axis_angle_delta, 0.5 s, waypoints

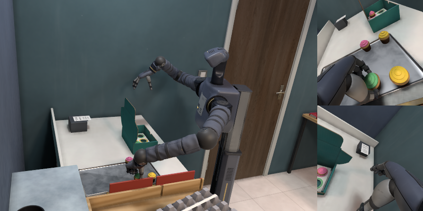R 466 -308 316, 0 0 -100, 100 0 0, 96, tips 15 -12 123, 21 106 124, 4 106 125, -13 107 122, -28 104 102. L 483 340 41, -16 -8 -98, -43 90 0, 27, tips 15 -17 125, 15 -76 126, 6 -43 74, -10 -40 66, -21 -39 60. Base. Camera 567 1614 932, -11 -93 -36, -99 8 10

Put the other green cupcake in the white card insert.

right position: 0.0 0.0 0.0
left position: -1.4 -3.3 4.2; rotation: 0.93 0.32 0.17 2.9; gripper: 1.1; thumb: 0.0 -0.5 -0.1; index: 0.0 0.6 -0.1; middle: 0.0 0.0 -0.5; ring: 0.0 0.0 -0.4; little: 0.0 0.0 -0.4
base: 0.0 0.0 0.0
